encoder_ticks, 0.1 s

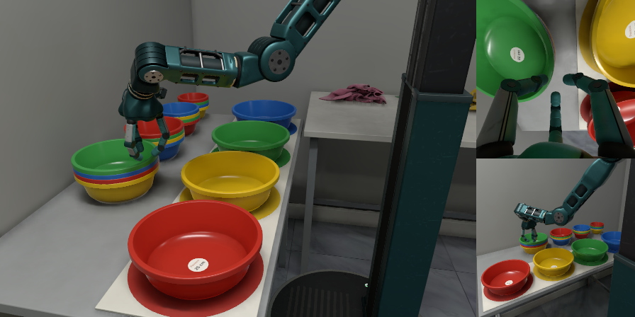R joints -36 33 67 -44 -85 -109, 544 221 142, 7 -7 -99, -79 60 -10, 30, tips 0 -23 152, 20 12 153, -20 11 152. Torso joints 751. Base. Camera 119 992 495, 22 -89 -40, -97 -24 -1
1644,2427,2806,1552,1076,804,30,0,-23,152,20,12,153,-20,11,152,751,0,0,2048

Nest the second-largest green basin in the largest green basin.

1645,2467,2722,1560,1127,823,30,0,-23,152,20,12,152,-20,12,152,751,0,0,2048
